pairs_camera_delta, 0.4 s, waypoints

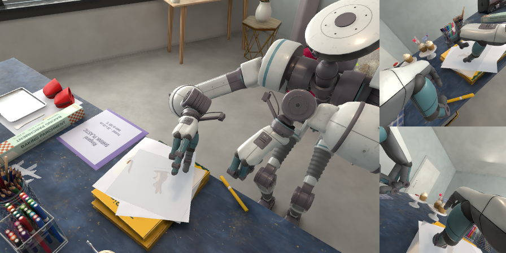R -26 126 815, -17 98 -5, -28 -10 -95, 54, tips 21 9 153, 21 112 155, 8 54 93. L 166 135 806, -6 69 72, 78 -42 46, 16, tips 24 -33 133, 26 -84 135, 8 -54 93. Camera 1653, 1 -76 -65

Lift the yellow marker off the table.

R: position x=+26 y=+54 z=-59 rotation rx=-1.7 ry=+0.1 rz=-5.2 grip=-22 thumb thumb_x=+2 thumb_y=+14 thumb_z=-18 index index_x=+2 index_y=-17 index_z=-16 middle middle_x=+0 middle_y=+0 middle_z=+0 | L: position x=-13 y=+63 z=+29 rotation rx=+3.4 ry=+3.8 rz=+7.3 grip=-1 thumb thumb_x=+0 thumb_y=+0 thumb_z=+1 index index_x=+0 index_y=+0 index_z=+0 middle middle_x=+0 middle_y=+0 middle_z=+1
